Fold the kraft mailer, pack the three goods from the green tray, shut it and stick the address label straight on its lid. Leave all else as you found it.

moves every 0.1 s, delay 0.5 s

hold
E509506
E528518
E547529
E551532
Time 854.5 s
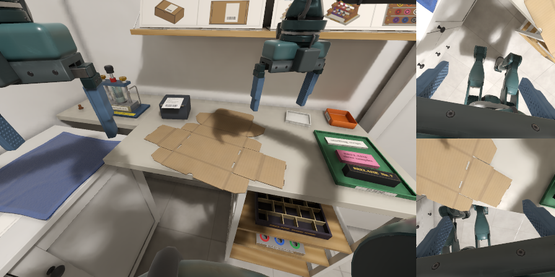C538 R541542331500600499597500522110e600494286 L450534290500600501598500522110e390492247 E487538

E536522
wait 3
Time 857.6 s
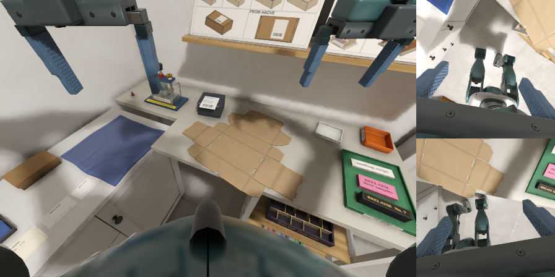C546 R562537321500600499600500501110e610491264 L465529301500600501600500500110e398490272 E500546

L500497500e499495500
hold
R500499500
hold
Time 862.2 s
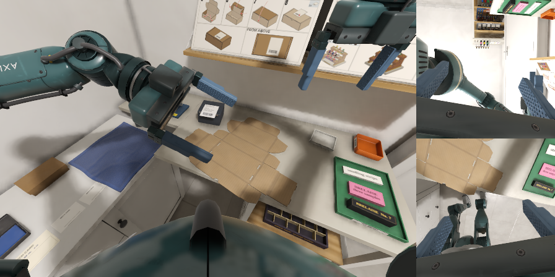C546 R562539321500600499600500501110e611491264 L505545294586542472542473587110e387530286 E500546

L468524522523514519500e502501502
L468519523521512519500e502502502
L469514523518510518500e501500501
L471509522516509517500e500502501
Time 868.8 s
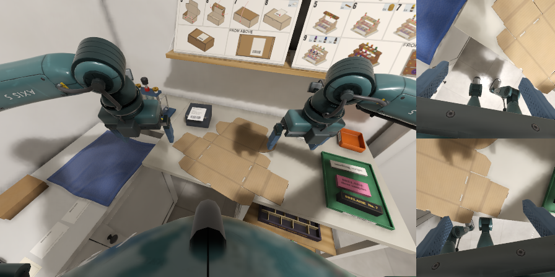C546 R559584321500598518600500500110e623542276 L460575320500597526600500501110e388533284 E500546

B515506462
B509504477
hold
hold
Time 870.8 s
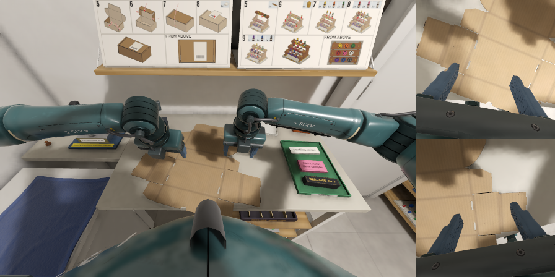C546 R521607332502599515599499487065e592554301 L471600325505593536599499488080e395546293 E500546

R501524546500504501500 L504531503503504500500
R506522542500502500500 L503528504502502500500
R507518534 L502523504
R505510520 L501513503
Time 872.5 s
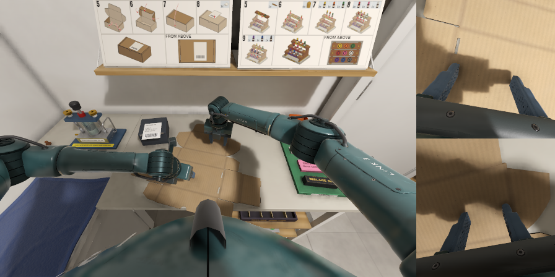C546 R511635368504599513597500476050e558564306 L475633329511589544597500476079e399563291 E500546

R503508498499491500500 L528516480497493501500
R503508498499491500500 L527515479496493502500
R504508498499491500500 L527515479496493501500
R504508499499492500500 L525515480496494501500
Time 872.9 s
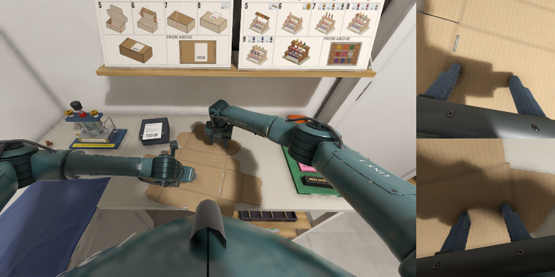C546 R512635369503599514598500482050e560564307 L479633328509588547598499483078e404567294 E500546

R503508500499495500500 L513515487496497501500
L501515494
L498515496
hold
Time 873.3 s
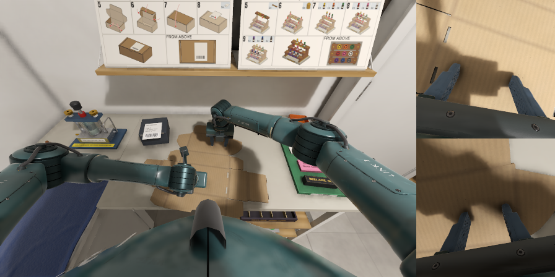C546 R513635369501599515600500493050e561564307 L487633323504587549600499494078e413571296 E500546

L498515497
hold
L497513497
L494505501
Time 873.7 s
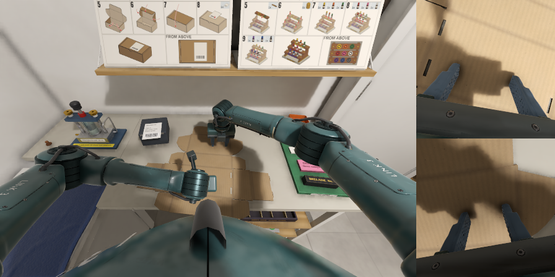C546 R513635368500599514600500500050e562564307 L492633320501587549600499501079e418574297 E500546

L488496506
L478496514498502501500
L476500518499503500500
L484510512499503500500
L496516504
R500508500 L508514495500499501500
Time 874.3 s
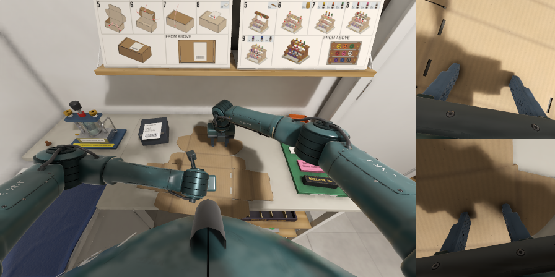C546 R513635368500599514600500500050e562564307 L492633320501588547600499500080e418574297 E500546

R497508501 L516514488499498501500
R495508501 L523515482498498501500
R494508501 L525515480497499501500
L515515486
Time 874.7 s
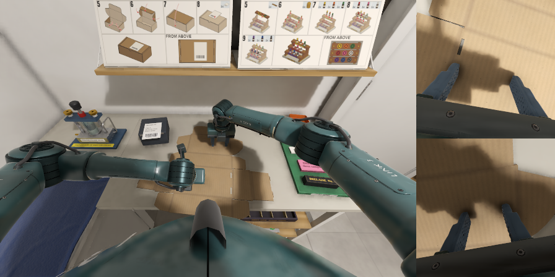C546 R513635368500599514600500500050e562564307 L483633325502589546600499497080e409570296 E500546

R497506500 L504515493
R499499501 L501515496
R503492501
R516491504497500502500 L500514496496502501500
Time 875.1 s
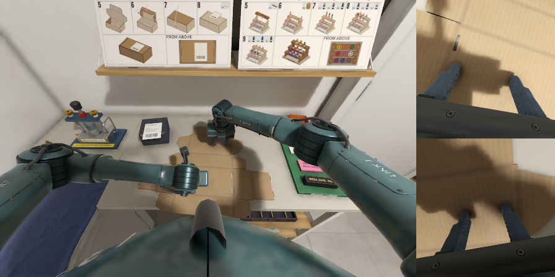C546 R513635368500599514600500500049e562564307 L487633323500587549600499501078e414572297 E500546

R530496506495500503500
R536500506494500503500
R535501506494500503500
R535501506494500503500
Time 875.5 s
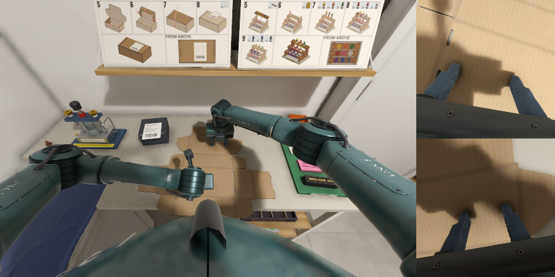C546 R512634368500599513600500501050e562563307 L490633321500588548600499502079e416573297 E500546

R533501505494500503500
R520501504
R506501502
hold
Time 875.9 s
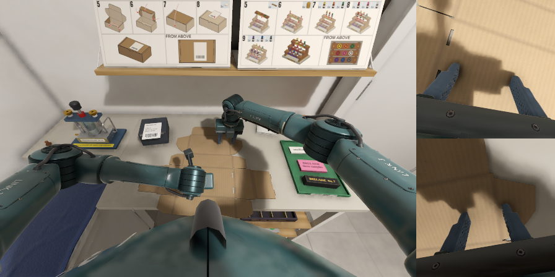C546 R522632370497600508600503501050e568562307 L490633321500588548600499502079e416573297 E500546

hold
hold
hold
R500502502
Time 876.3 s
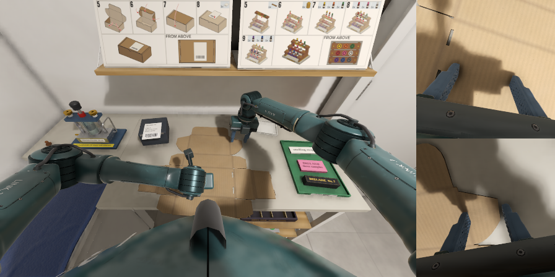C546 R535632371492600500600508500050e572562306 L490633321500588548600499502079e416573297 E500546

hold
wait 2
R501506498499503500500 L500516496497503501500
R502511495499506500500 L499517497497504501500
R503512496
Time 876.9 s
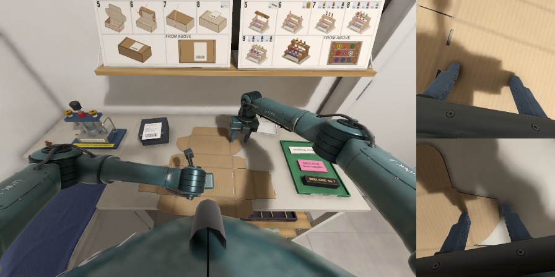C546 R535632372493600500600507500050e572562306 L490633321500588548600499502079e416573297 E500546

R502510500
R500507501
R500506501500500500500
hold
hold
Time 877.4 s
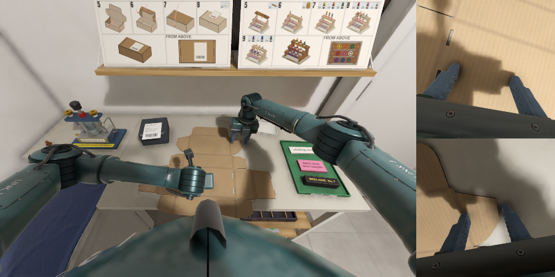C546 R535634371493600500600507496050e573563306 L490633321500588548600499502079e416573297 E500546

R498504501
R496503501
R491502502
R487502502
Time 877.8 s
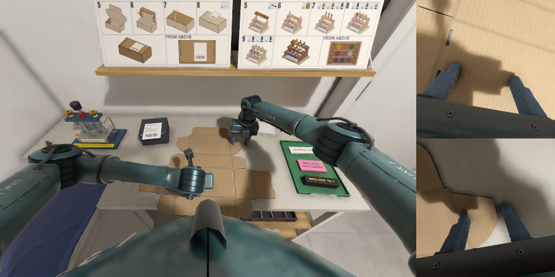C546 R536636370493600500600507495050e573563306 L490633322500588548600499502079e416573297 E500546

R490500502
R495499501
R495498501
hold
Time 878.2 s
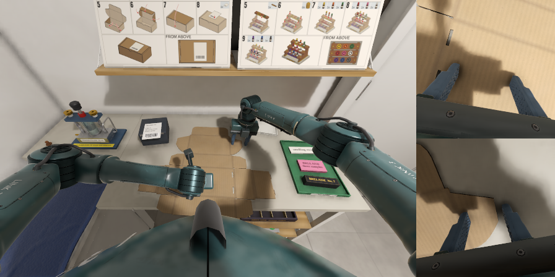C546 R535636370494600500600506495051e573563306 L490633321500588548600499502079e416573297 E500546

hold
hold
R495498501
R494495501
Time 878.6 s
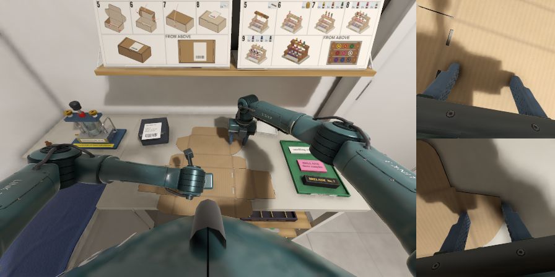C546 R533635370494600500600506494051e571563306 L489633321500588547600499502079e416573297 E500546

R493492501
R492491501
R492492501
R491493501
R491494501
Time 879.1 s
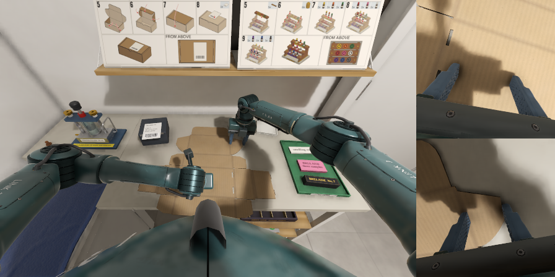C546 R533634370494600500600506494051e571562306 L489633321500588547600499502079e416573297 E500546

R492496501
R493498501
hold
R494501501
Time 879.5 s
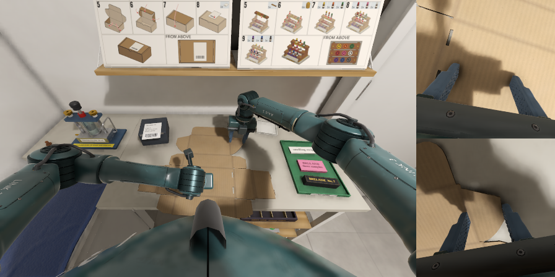C546 R533631370494600500600506494051e572561306 L489633321500588547600499502079e416573297 E500546

hold
R496502501
R503505500
R510510500
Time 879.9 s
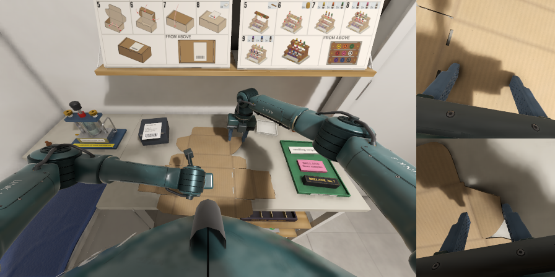C546 R532629370494600500600506494051e572560307 L489633321500588547600499502079e416573297 E500546

R510516500
R505519501
R496514502
R490505502
R491495502500500502500
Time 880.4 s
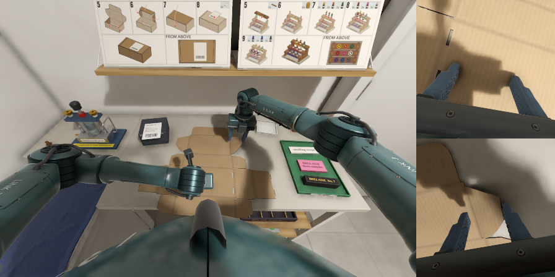C546 R532629370494600500600506495050e573560307 L490633321500588547600499501079e416573297 E500546

R492488501500500504500
R490485502501500505500
R488485502501500506500
R486486502503500506500
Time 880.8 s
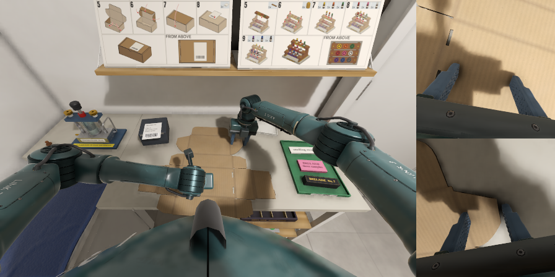C546 R534635370493600500600508495050e572563306 L490633321500588547600499501079e416573297 E500546

R484487502504500505500
R483490502504500502500
R484493502503501499500
R486496502502500498500
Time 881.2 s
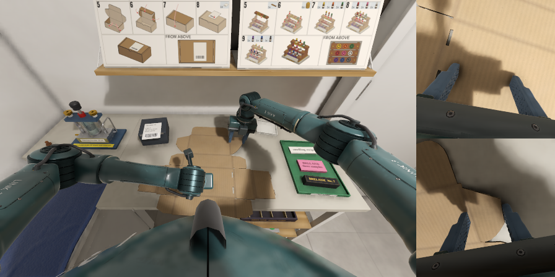C546 R532631370489599501599511494051e573562306 L489633321500588547600499502079e416573297 E500546

R490499502500500496500 L498517497497504501500
R499509501498500491500 L498515497497506501500
R507517500497500488500 L497513497497507501500
R507513500498500491500
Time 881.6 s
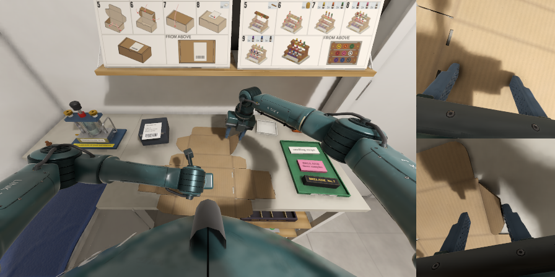C546 R527625371484599506599516495051e576560306 L490633321500588548600499501079e416573297 E500546

L497513498498504502500
hold
hold
R500501501500500500460
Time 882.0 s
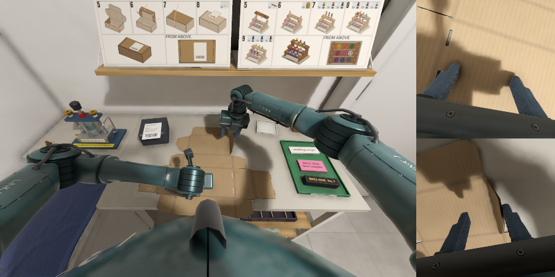C546 R523625371493600507600508494050e571559307 L490633321501588547600499500080e415573297 E500546

R500501501500500500460
R499501501500500500460
R499502501500500500461
hold
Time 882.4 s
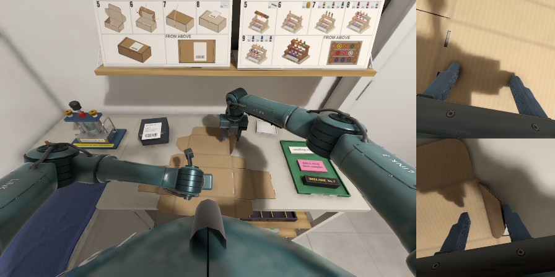C546 R525628370501600505600500495050e567559308 L490633321503588547600499496080e415572297 E500546

hold
hold
hold
R500495499504500500500
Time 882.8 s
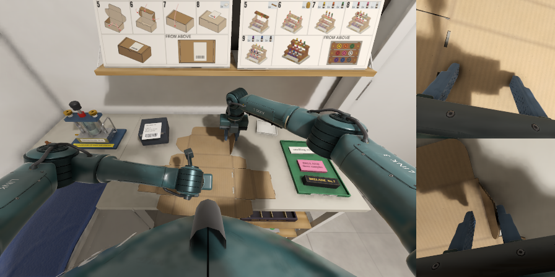C546 R525628370501600505600500494030e568559308 L490633321503588547600499496080e415572297 E500546

R500481496511500499500e530496495
R500470490516500499500
R499466485518500499500 L497512498
R498467480518500499500
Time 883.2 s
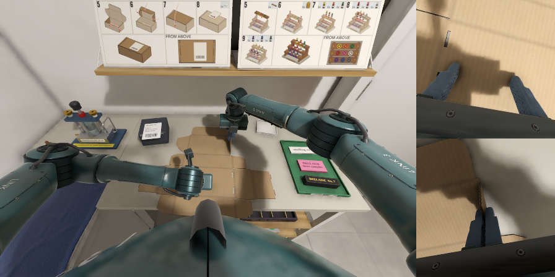C546 R525628370500600505600500495002e568559308 L490633321503588547600499496080e415572297 E500546

R497470475517500499500
R496472470514499500500
R495477467509499500500
R495483465505499500500
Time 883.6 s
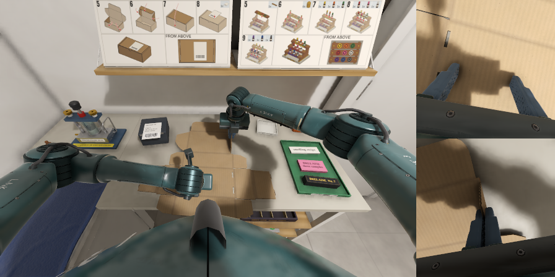C546 R525621368502598521600500494002e579557306 L490633321503588547600499496080e415572297 E500546

R495489463502499500500
R495493462500499500500
R495496461499499500500
R494500460499499500500
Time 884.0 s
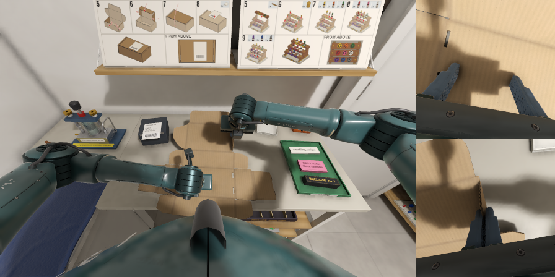C546 R525608358503587549600500494003e592553301 L490632321504588547600499495080e414572297 E500546

R494506460
R494512461
R494516464497498501500
R495520467
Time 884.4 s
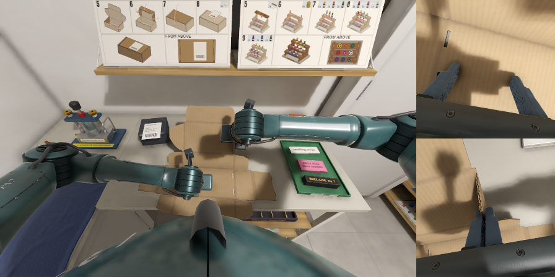C546 R524602343504582557600500493003e596552299 L490633320504588547600499494080e414572297 E500546

R495523469495499501500
R495525472e494511500
R496527477e495507500
R497528480e496506500
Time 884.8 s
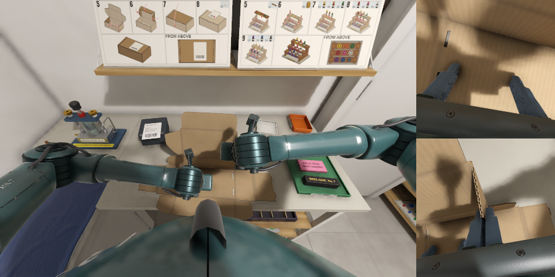C546 R523603327504580560600500493003e596555299 L490633320504588547600499493080e414572297 E500546

R497529481e495506501
R497524486e496503501
R498516494e500501499
R499505503491498501500e508493498
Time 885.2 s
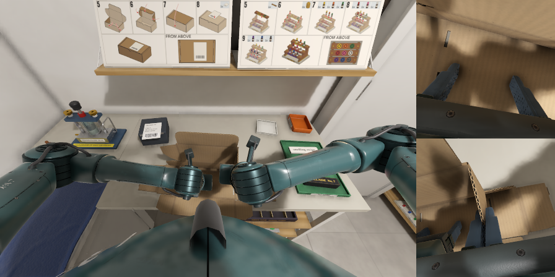C546 R522609315505579561600499493003e593560299 L490633321504588547600499493080e414572297 E500546

R500491514483498501500e516479498
R501482523476499501500
R501481526475499502500
R501483527477500502500
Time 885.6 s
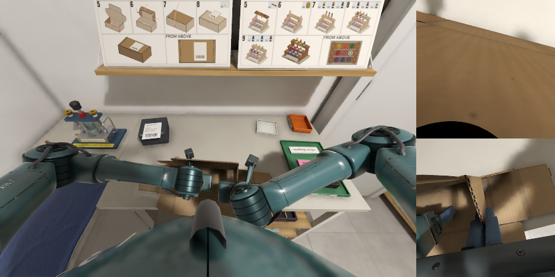C546 R522617308505579560600500493003e589562301 L490633321504588547600499493080e414572297 E500546

R500484528478500501500
R500486529479499501500
R501488531480500501500
R501490532481500501500
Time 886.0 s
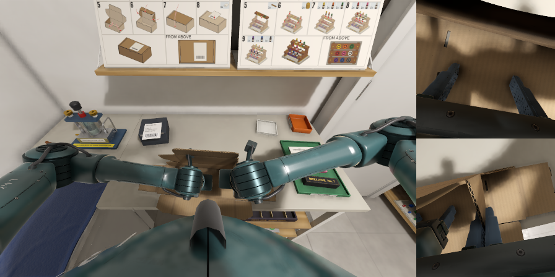C546 R522613312503590543600499494002e594554300 L490633321504588547600499493080e414572297 E500546

R501493534481500501500
R501495529486500501500
R501497517494500500500
R501498507501501500500
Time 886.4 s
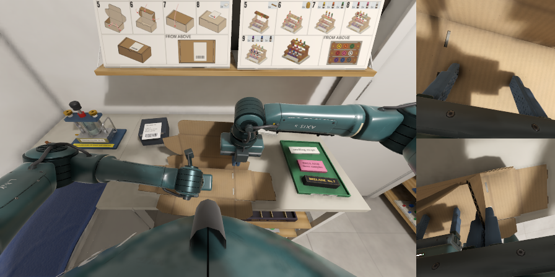C546 R523606323501600506600500494002e595547301 L490633321504588547600499494080e414572297 E500546

hold
hold
R500498501500500500500
hold
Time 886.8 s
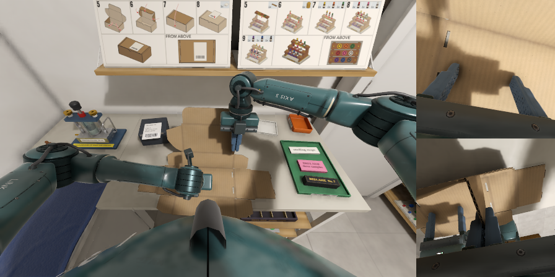C546 R523603335499597475600500495002e585547305 L490633321503588547600499496080e415572297 E500546

hold
hold
R500499502501500500510
R500502502
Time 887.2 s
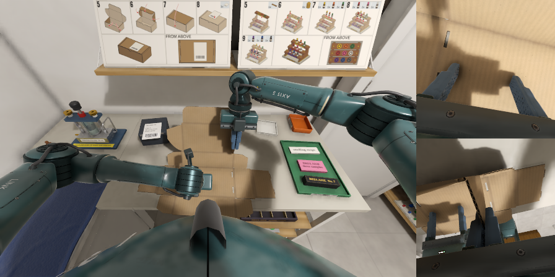C546 R523603336499596473600500495002e584547306 L490633321503588547600499496080e415572297 E500546

hold
R503501494505501502500
R508495484508501507500
R518495486507501510500
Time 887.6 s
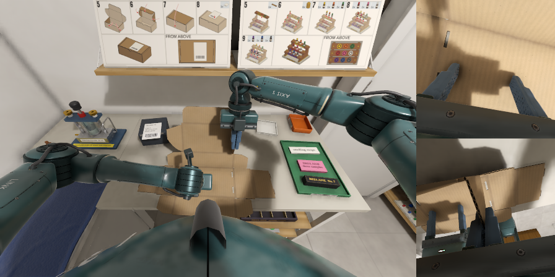C546 R523603336499596472600500495004e583547306 L489633321503588547600499496080e415572297 E500546

R530501500506501511500
R534510516505501511500
R533518527506501512500
R527526533506501513500
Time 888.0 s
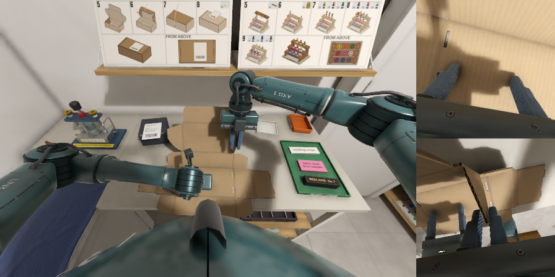C546 R524603335497597475600502495012e586547305 L490633321503588547600499496080e415572297 E500546

R521532534506502514500
R510539529507502514500
R500544521507502514500
R491544511506502511500
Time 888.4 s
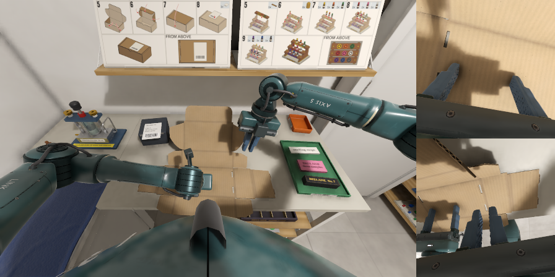C546 R535603334481597486598518494012e603549295 L489633321503588547600499496080e414572297 E500546

R486539501504501507500
R487526497502501504500
R493511498
R498503500500500500500
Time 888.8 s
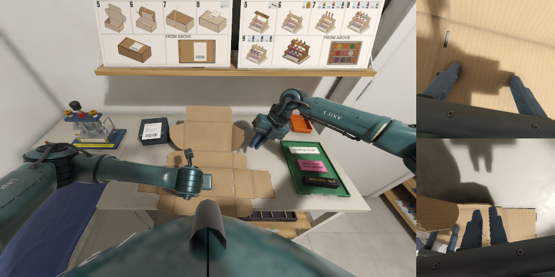C546 R543616348461592496592539495012e608557289 L489633321503588547600499496080e414572297 E500546

hold
R500500501500500500488
R497498491503502499500
R494494476506504498500
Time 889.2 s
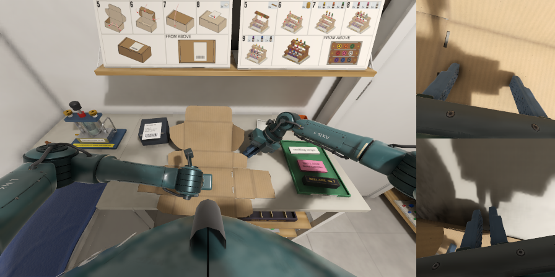C546 R539632349450587502586550496012e606567287 L490633321503588547600499496080e415572297 E500546

R486491468508504498500
R477490469508504498500
R467495473506503499500
R460503478505503499500e490506508
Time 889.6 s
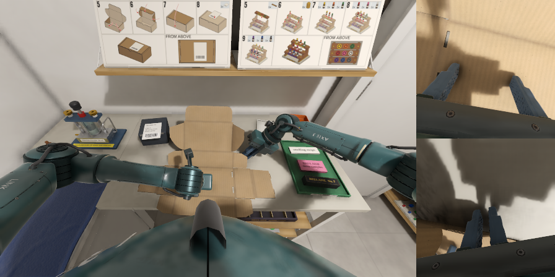C546 R539632349450587503586550496007e606567287 L490633321503588547600499496080e415572297 E500546

R462511489503502499500
R468511503502501500500
R472511511501501500500
R475508514
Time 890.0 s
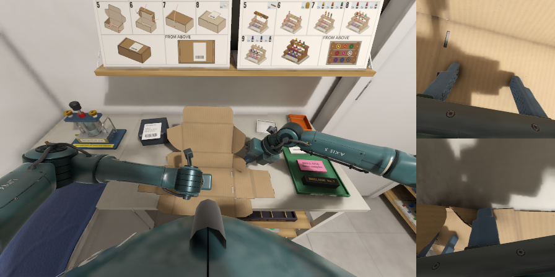C546 R532627336453587517588548496000e614564280 L489633321503588547600499496080e414572297 E500546

R483504511
hold
R508498497500499499500
R525494487500499496500
